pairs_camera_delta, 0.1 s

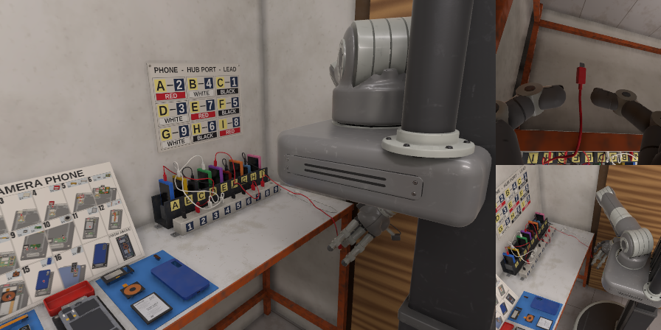R 342 259 1070, -53 65 54, -51 26 -82, 27, tips 0 -26 158, 30 125 157, 0 24 160, -30 125 157. Base. Camera 1267, -4 -96 -27

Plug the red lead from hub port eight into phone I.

position x=+0 y=-1 z=+1 rotation rx=-1.3 ry=-3.9 rz=-4.2 grip=+1 thumb thumb_x=+0 thumb_y=+0 thumb_z=+0 index index_x=+0 index_y=+0 index_z=+0 middle middle_x=+0 middle_y=+0 middle_z=+0 ring ring_x=+0 ring_y=-1 ring_z=+1 | base forward=+0 left=+0 turn_left=+0.0
